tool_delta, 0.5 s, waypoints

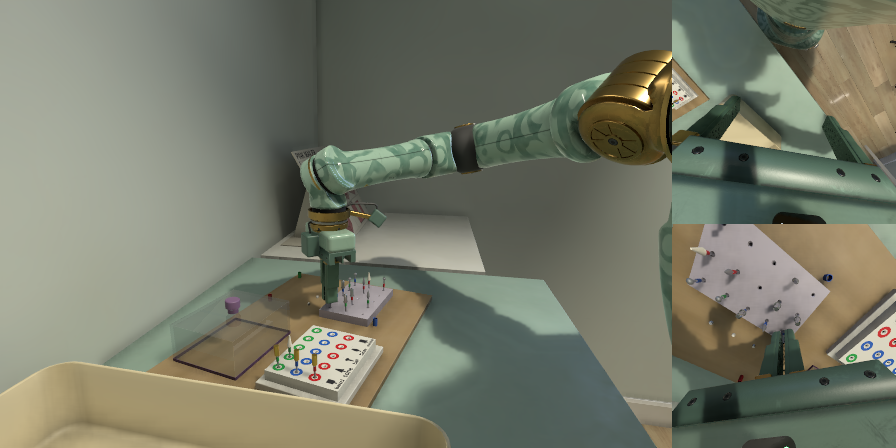R -12 286 659, 0 100 0, 40 0 -92, 5. L 273 16 189, 0 100 0, 40 0 -92, 110. Base. Camera 335, 0 24 97, 100 0 0

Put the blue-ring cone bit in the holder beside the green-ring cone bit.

R490514443500500500495 L500500500 B500500500
